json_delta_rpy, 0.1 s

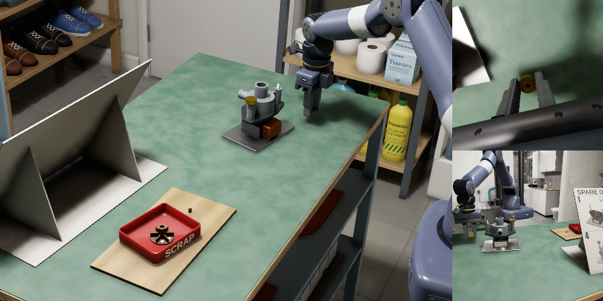R 502 -392 34, 0 0 -100, -27 -96 0, 25. Camera 159 1270 969, 27 -80 -54, -94 -34 3

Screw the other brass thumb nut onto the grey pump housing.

{"arm": {"position": {"x": 4.8, "y": 4.2, "z": 10.4}, "rotation": {"roll": 0.0, "pitch": 0.0, "yaw": 10.4}, "grip": 0.01}}
